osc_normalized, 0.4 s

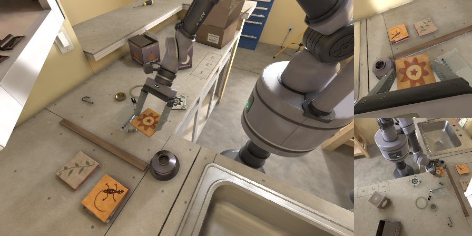R 487 372 1029, 12 64 -76, 98 -17 1, 101. Camera 218 650 1472, 30 -58 -76, -88 -47 0

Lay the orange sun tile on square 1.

[-0.040, -0.604, -0.034, 0.006, 0.002, 0.065, -0.66]
